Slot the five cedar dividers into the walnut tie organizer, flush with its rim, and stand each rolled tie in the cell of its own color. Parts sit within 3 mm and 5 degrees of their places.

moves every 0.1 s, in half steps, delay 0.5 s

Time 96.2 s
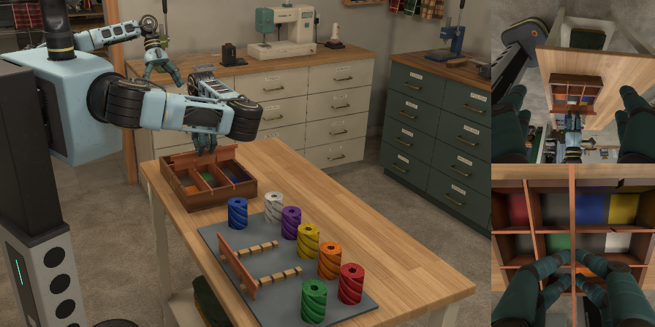C526 R468656596500600499540499408000t519493630i519507631m481508631r481493631e497604526 L426624669524588458587499549112t519566631i519434631m481434631r481566631e348586653

R501500494
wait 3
Ri500474484m500472482
hold
hold
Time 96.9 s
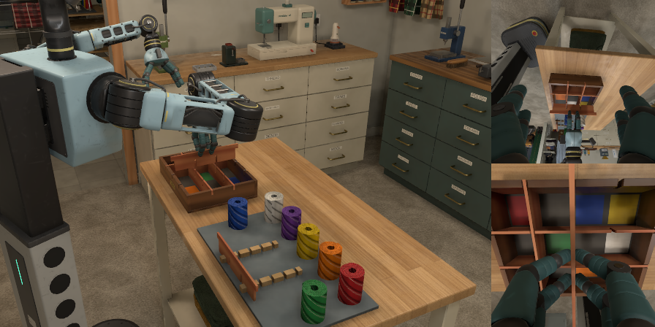C526 R468656596500600499540499408000t519493630i519507631m481508631r481493631e497604526 L426624669524588458587499549112t519566631i519434631m481434631r481566631e348586653

R499512498
R497526499499500503500
R497536499
R499540498
R499542498
R499542498
R499540498
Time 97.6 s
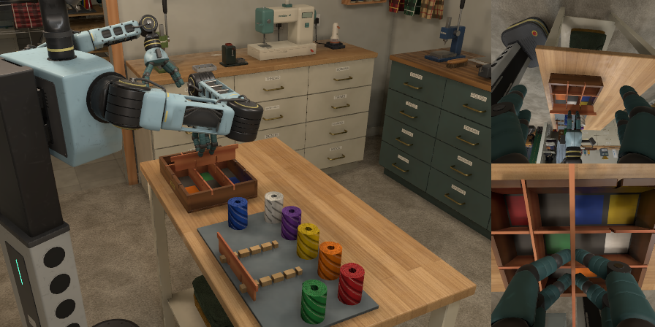C526 R469657596500600499540499408000t519493630i519507631m481507631r481493631e497604526 L426624669524588458587499549112t519566631i519434631m481434631r481566631e348586653

R499536498
R499532498
R499526498
R499518498
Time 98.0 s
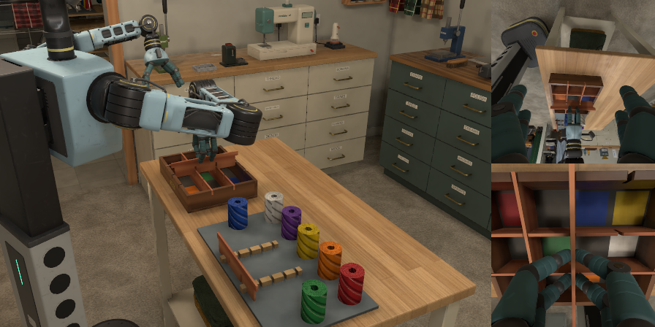C526 R468664596499600499540499408000t519493630i519507631m481507631r481493631e496607525 L426624669524588458587499549112t519566631i519434631m481434631r481566631e348586653

hold
R499502498
hold
hold
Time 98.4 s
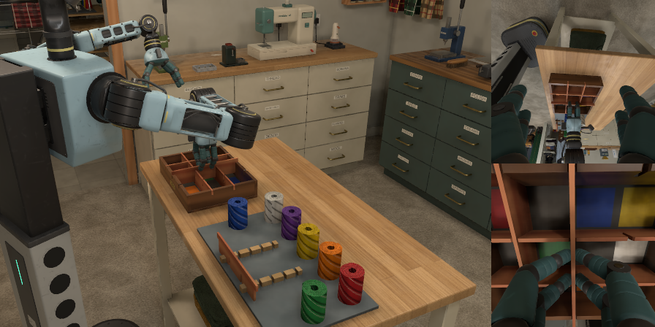C526 R468671596499600499540499408000t519493630i519507631m481508631r481493631e495609525 L426624669524588458587499549112t519566631i519434631m481434631r481566631e348586653

Rt500508496i500486493m500485492r500515492
Rt500499500i500499500m500500499r500501500
Rt500498500i500502500m500502500r500498500
Rt500496500i500504500m500504500r500496500
Rm500503500
Rr500497500
Ri500502500m500502500r500497500
